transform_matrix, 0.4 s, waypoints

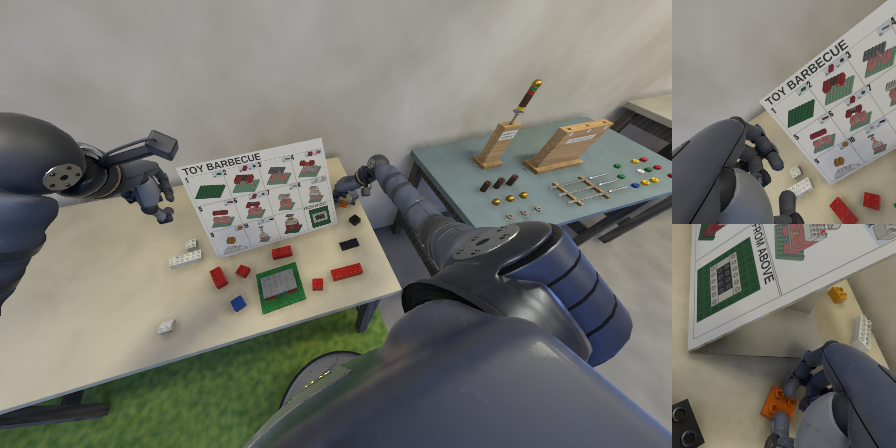R 571 -426 3, 0 0 -100, 79 62 0, 7, tips 18 31 106, 18 62 108, 7 43 67, -10 40 60, -21 40 55. L 522 40 338, 0 0 -100, -97 26 0, 12, tips 18 -28 106, 17 -66 108, 6 -44 74, -10 -40 66, -22 -39 59. Base. Head -37 53. Camera 109 -44 663, 48 -36 -80, -60 -80 0
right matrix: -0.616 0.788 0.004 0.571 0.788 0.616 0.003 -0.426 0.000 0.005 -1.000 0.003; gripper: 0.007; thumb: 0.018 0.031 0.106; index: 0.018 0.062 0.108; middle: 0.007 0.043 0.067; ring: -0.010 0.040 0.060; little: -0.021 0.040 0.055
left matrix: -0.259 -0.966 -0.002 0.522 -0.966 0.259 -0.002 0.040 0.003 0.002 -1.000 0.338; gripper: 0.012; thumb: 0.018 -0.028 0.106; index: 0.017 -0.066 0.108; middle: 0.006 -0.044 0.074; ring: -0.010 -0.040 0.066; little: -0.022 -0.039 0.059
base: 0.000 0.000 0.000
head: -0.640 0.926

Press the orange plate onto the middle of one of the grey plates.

right matrix: -0.626 0.780 0.003 0.575 0.780 0.625 0.002 -0.430 0.000 0.004 -1.000 0.076; gripper: 0.000; thumb: 0.018 0.034 0.104; index: 0.019 0.056 0.105; middle: 0.007 0.043 0.064; ring: -0.010 0.040 0.058; little: -0.021 0.041 0.053
left matrix: -0.259 -0.966 -0.003 0.522 -0.966 0.259 -0.002 0.040 0.003 0.002 -1.000 0.338; thumb: 0.018 -0.029 0.105; little: -0.021 -0.039 0.059
head: -0.638 0.925
